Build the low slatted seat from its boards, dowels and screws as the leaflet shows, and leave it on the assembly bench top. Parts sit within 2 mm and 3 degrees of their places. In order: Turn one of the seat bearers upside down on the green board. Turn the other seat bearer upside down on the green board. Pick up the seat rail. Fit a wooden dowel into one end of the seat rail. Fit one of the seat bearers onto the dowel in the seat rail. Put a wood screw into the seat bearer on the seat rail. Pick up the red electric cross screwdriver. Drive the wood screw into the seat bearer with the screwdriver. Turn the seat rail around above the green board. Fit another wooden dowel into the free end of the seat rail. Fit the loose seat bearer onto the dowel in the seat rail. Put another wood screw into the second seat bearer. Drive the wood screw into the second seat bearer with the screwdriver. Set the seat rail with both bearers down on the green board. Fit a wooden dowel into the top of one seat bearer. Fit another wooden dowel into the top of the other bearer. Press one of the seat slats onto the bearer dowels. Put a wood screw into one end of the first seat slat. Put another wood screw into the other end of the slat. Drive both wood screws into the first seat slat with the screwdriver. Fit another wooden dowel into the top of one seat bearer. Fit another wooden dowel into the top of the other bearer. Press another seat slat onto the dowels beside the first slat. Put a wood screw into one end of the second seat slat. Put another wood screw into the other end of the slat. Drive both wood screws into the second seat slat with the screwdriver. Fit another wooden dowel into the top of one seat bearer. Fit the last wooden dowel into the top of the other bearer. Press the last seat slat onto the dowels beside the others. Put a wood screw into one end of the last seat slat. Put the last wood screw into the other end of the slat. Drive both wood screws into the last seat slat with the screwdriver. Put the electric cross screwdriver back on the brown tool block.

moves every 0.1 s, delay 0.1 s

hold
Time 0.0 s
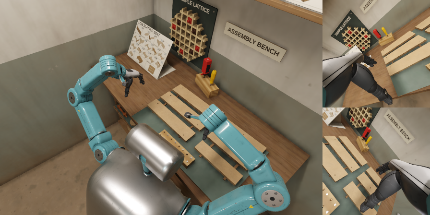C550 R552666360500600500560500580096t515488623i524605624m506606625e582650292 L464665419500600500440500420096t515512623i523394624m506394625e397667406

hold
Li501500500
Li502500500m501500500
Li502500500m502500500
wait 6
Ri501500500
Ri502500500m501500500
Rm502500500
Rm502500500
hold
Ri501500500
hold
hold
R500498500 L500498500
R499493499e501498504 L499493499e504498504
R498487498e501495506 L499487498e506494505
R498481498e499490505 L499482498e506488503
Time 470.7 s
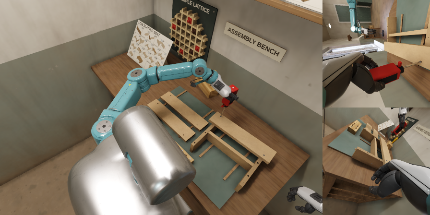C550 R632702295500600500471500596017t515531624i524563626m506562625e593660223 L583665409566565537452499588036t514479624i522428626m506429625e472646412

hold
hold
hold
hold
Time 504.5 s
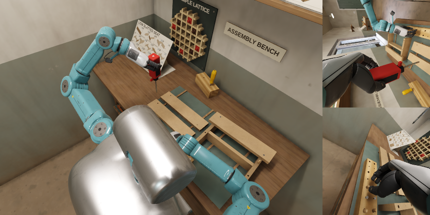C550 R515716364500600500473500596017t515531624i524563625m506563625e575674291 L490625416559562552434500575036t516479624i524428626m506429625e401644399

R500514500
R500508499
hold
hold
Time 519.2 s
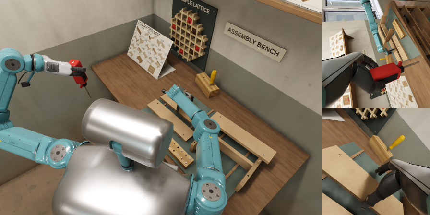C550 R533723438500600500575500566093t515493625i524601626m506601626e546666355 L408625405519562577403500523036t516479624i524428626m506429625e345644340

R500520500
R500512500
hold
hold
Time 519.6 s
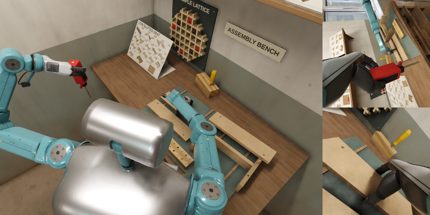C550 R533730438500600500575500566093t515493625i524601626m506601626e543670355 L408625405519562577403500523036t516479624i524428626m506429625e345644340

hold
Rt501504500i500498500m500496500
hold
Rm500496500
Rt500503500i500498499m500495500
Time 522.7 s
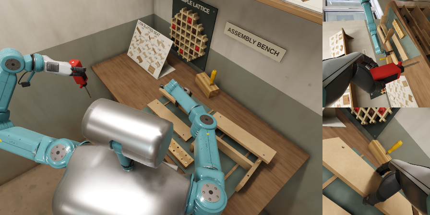C550 R530711441500600500575500566073t515501625i524589626m506589625e542659357 L407625406519562577403500523036t516479624i524428626m506429625e345644340

R497459473501483498500e548487490
R498471464501480499500e553493484
R500484459499480500500e549499481
R501493459498481501500e544501479
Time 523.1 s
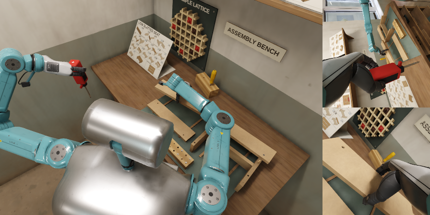C550 R528694432502600502560497580073t515501625i524589626m506589625e559653354 L408625405519562576403500524036t516479624i524428626m506429625e345644340

R501498463498483502500e536502480
R501500468498486502500
R501500477498490501500
R501500488
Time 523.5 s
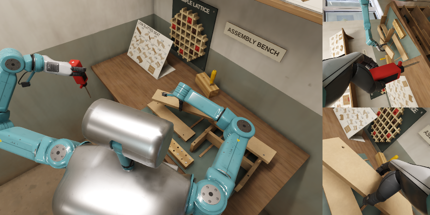C550 R529693417500600501539499592073t515501625i524589626m506589625e575654346 L408625405519562577403500524036t516479624i524428626m506429625e345644340

hold
hold
hold
B500500499
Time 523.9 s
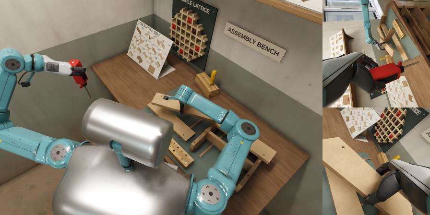C550 R529693414500600500535500594073t515501625i524589626m506589625e577654344 L408625406519562577403500523036t516479624i524428626m506429625e345644340

B499498491
B498495478
R501499499 B496492462
B495489448
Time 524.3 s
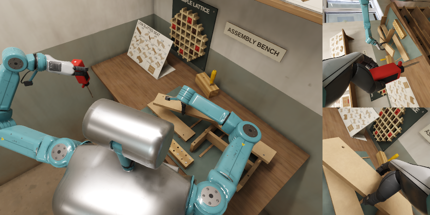C550 R535693410500600500539500592073t515501625i524589626m506589625e582654336 L414625407522562576404500528036t516479624i524428626m506429625e350644346

B494487438
B493486432
B493485430
B493486432
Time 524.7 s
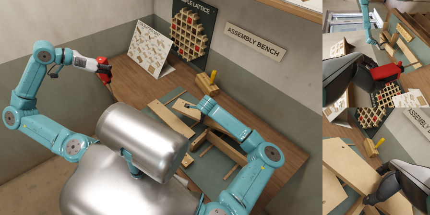C550 R559693394500600500554500584073t515501625i524589626m506589625e591654316 L439625411534562571410500543036t516479624i524428626m506429625e364644360

B494487438
B495489448
B496492460
B497495475
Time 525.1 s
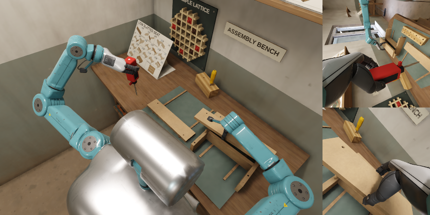C550 R582693370500600500568500573073t515501625i524589626m506589625e599654288 L467625410547562563420500559036t516479624i524428626m506429625e384644374

hold
hold
hold
hold
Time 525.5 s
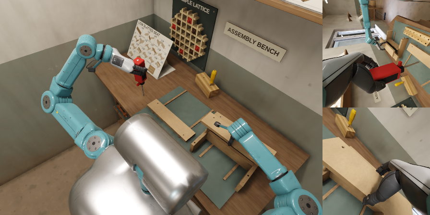C550 R586693364500600500572500570073t515501625i524589626m506589625e600654281 L474625409549562561422500563036t516479624i524428626m506429625e389644377

hold
R500508499
R500517500
R500521500
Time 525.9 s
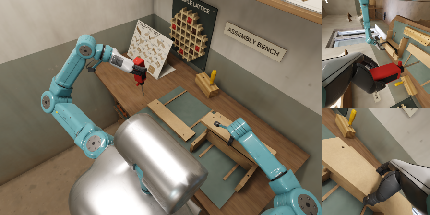C550 R586694365500600500572500570073t515501625i524589626m506589625e600655281 L473625409550562561422500563036t516479624i524428626m506429625e389644377

R500517500
R500514499
R500510499
R500505499
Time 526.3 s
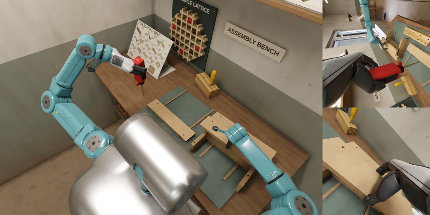C550 R586702365500600500572500570073t515501625i524589626m506589625e600659281 L473625409549562561422500563036t516479624i524428626m506429625e389644377

R500501500
hold
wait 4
R500500499
R500501498
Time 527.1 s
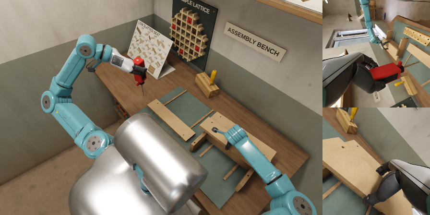C550 R586704365500600500572500570073t515501625i524589626m506589625e600660280 L473625409550562561422500563036t516479624i524428626m506429625e389644377

R500502498
R500502499
R500503500t501539496i498479499m500479497
R500504500
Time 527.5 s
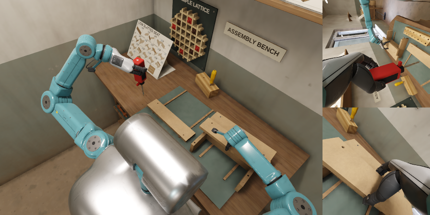C550 R586705364500600500572500570073t515501625i524589626m506589625e600661280 L474625409550562561422500563036t516479624i524428626m506429625e389644377

R500504500
R500506499
R500507499
R500507499
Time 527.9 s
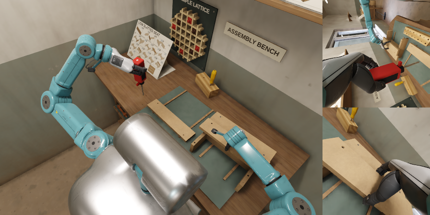C550 R587706364500600500572500570073t515501625i523589626m507589625e600662280 L473625409550562561422500563036t516479624i524428626m506429625e389644377

hold
R500506499
hold
hold
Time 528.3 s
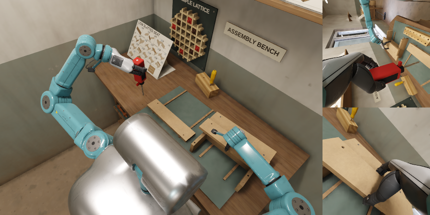C550 R587707364500600500572500570073t515500625i523589626m507589625e600662280 L473625409550562561422500563036t516479624i524428626m506429625e389644377

hold
hold
hold
hold
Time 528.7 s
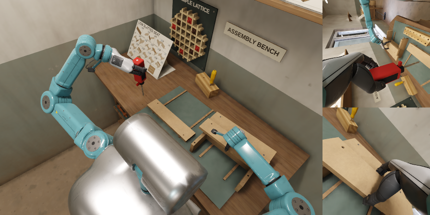C550 R587707364500600500572500570073t515500625i523589626m507589625e600662280 L473625409550562561422500563036t516479624i524428626m506429625e389644377

hold
R500503499t501532498i499484499m500484498
R501502499t500512501i500494500m500494500
R501501499t500499500i500501500m500501500
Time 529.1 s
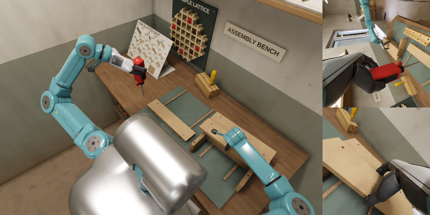C550 R587707364500600500572500570074t515500625i523589626m507589625e600662280 L473625409550562561422500563036t516479624i524428626m506429625e389644377

R500499499t500499500
R500496499t500499500i500502500m500502500
R500492499t499499500i500502500m500502500
R500486499t500497500i500503500m500503500
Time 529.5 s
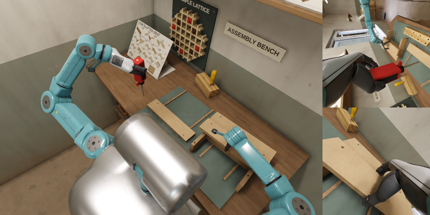C550 R587706364500600500572500570079t515498625i523591625m507591626e600662280 L473625409550562561422500563036t516479624i524428626m506429625e389644377

R500484500e502489500
R500489500t500499500i500504500m500504500
R500496500t500501500i500504500m500505500
hold
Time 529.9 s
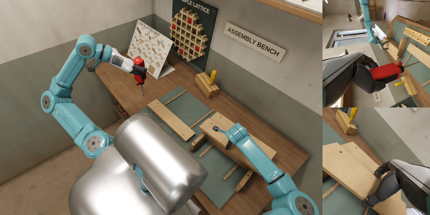C550 R587701364500600500572500570085t515495625i523595626m507595626e600658280 L473625409550562561422500563036t516479624i524428626m506429625e389644377

hold
Ri500501500
R498498502500498500500t500504500i500495500m500495500
R494494505500496500500t500510500i500489500m500489500
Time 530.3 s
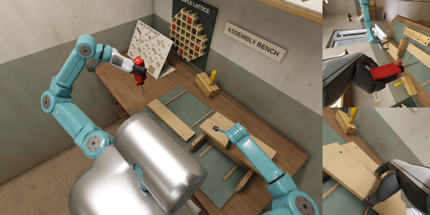C550 R587701364500600500571500570087t515496625i524598625m507598626e600658280 L473625409550562561422500563036t516479624i524428626m506429625e389644377

R489493509500495500500t500510500i500489500m500488500
R486496512500494500500t500510500i500489500m500488500
R485499514500492500500t500510500i500489500m500488500
R485500513500492500500t500509500i500489500m500488500
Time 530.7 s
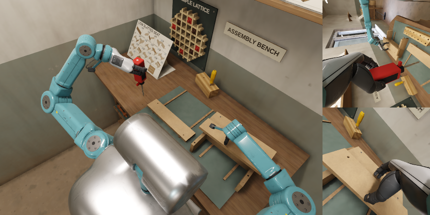C550 R582699368500600499565501576060t515508625i523583626m507583626e599657283 L473625409550562561422500563036t516479624i524428626m506429625e389644377

R485500513501492500500t500509500i500488500m500487500
R485500513501492500500t500509500i500495500m500494500
R485500513500492500500t500510500i500494500m500495500
R485500514500492500500t500508498i500494499m499494498
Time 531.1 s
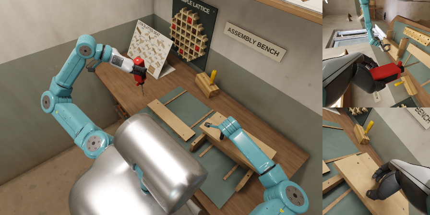C550 R576699374500600500556500583036t515520625i523572626m507571626e596658288 L473625409549562561422500563036t516479624i524428626m506429625e389644377

R485500514500492500500t500501500i500497500m500498500e493496510
R484500513500492500500t500504499i500498499m500498499
R485500513501492500500t501515496i499493498m500494498
R485500513501492500500t500501500i500501500m500501500
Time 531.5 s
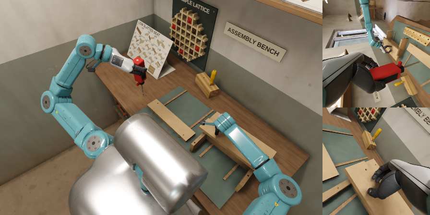C550 R569699380500600499546500589025t515526624i523567625m506566625e593656292 L473625409549562561422500563036t516479624i524428626m506429625e389644377

R485500513500493500500
R484500513500493500500
R488500511500494500500m500502501
R494500505
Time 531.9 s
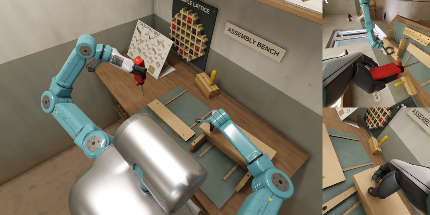C550 R563699385500600500536500593026t515526624i523568625m506568625e589657297 L473625409549562561422500563036t516479624i524428626m506429625e389644377

R499500501501499500500
hold
hold
hold
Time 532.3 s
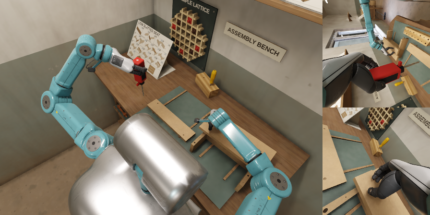C550 R562699386500600500535500594027t515526624i524568625m506568626e588657298 L473625409550562561422500563036t516479624i524428626m506429625e389644377

R498502501500499500500
R495507504500497500500
R494511505500497500500
R497512503
R499511501
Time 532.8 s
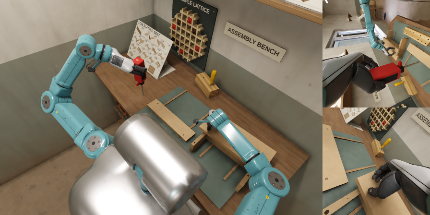C550 R561701387500600500532500595027t515526624i524568625m506568626e587658299 L473625409550562561422500563036t516479624i524428626m506429625e389644377

R500513499
R500515499
R500517499
R500518499499500500500
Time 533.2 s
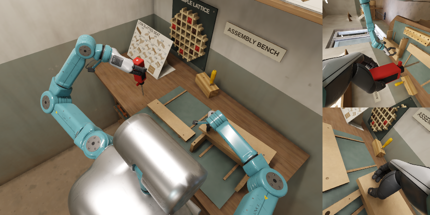C550 R560704388500600501531499595028t515526624i524568625m506568625e586660299 L473625409550562561422500563036t516479624i524428626m506429625e389644377

R500519499
R501520499t501499501
R501520499
R501520499
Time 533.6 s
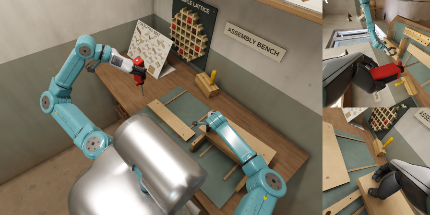C550 R560705388500600501531499595027t514526624i524568625m506568625e586661299 L473625409550562561422500563036t516479624i524428626m506429625e389644377

hold
hold
hold
hold
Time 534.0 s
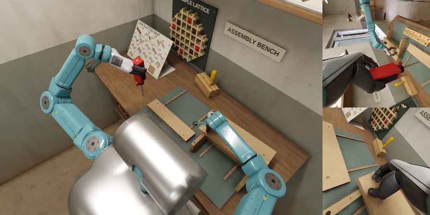C550 R560705388500600500531500595028t514525624i524568625m506568625e586661299 L473625409550562561422500563036t516479624i524428626m506429625e389644377

R501506499t502499501e502499498
R503494497
R514487488t502498501
R527483476
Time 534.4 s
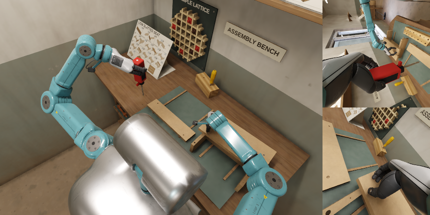C550 R561705387500600499531501595028t516525625i524568625m506568625e586660299 L473625409549562561422500563036t516479624i524428626m506429625e389645377

R538489465t499501500
R544496461e532498455
R547500459e529498451
R548500459e525498450
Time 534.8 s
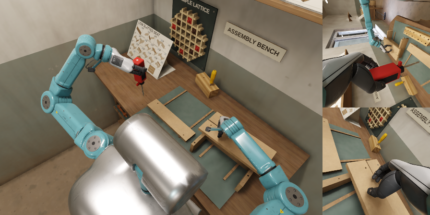C550 R575700375500600500531499595028t516525625i524568625m506568626e598658285 L473625409550562561422500563036t516479624i524428626m506429625e389645377

R547500458e520499450
R546501459e516498450
R544500462
R540500465
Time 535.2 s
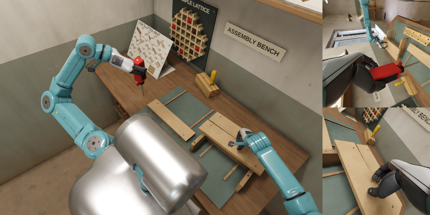C550 R595700357500600501531499595028t515525625i524568625m506568626e607658263 L473625409550562561422500563036t516479624i524428626m506429625e389644377

R534500470
R529501474
R522504481
R515508487
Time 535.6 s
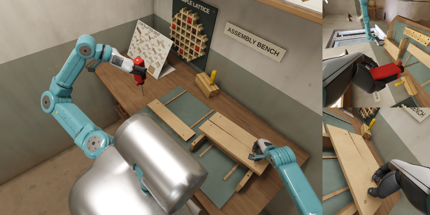C550 R609700344500600500531500595028t515525625i524568625m506568626e609657249 L473625409550562561422500563036t516479624i524428626m506429625e389644377

R508511493
R503512497
R500512500
R500513500
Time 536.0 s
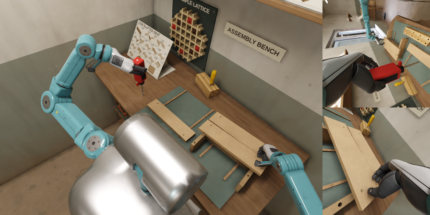C550 R614704341500600500531500595028t515525625i524568625m506568626e609658245 L473625409550562561422500563036t516479624i524428626m506429625e389644377

R500516500
R500518500t500501499
R500519500
R500520499
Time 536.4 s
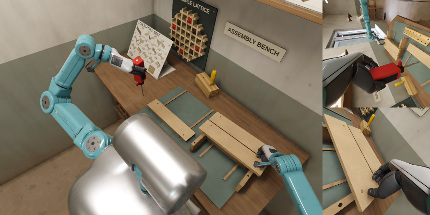C550 R614705341500600500531499595029t514524624i524568625m506568625e609659245 L473625409550561561422500563036t516479624i524428626m506429625e389644377

R500521499t501503500m500499500
R500522499t502512498i500496499m500495498
Rt503523494i499491497m500490496
Rt504533490i498486496m499487495
